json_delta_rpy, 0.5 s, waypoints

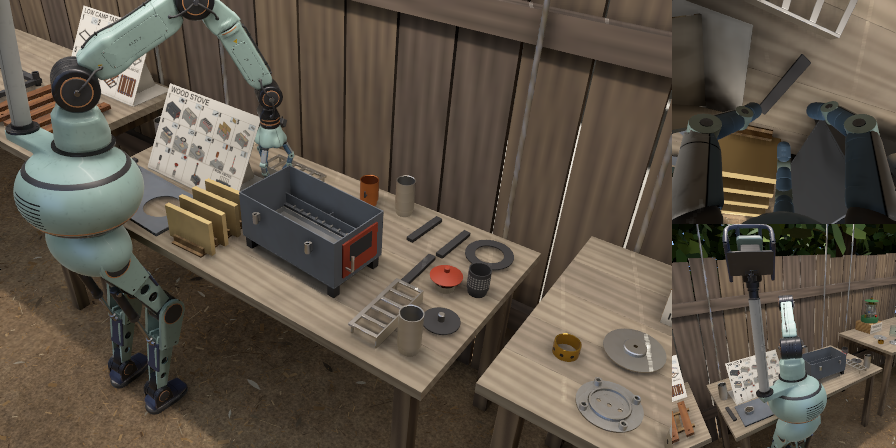R 423 -268 798, 0 0 -100, -23 -97 0, 59, tips 0 -37 147, 33 19 147, -32 18 147. Base. Camera -924 -1542 1902, 65 49 -58, 61 -79 0

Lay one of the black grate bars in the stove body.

{"arm": {"position": {"x": 5.1, "y": 3.3, "z": -78.0}, "rotation": {"roll": -0.3, "pitch": -0.6, "yaw": -9.8}, "thumb": {"thumb_x": 0.0, "thumb_y": -0.1, "thumb_z": 0.0}, "index": {"index_x": 0.0, "index_y": 0.1, "index_z": -0.1}, "middle": {"middle_x": -0.1, "middle_y": 0.1, "middle_z": -0.1}}, "base": {"forward": 0.0, "left": 0.1, "turn_left": 0.0}}
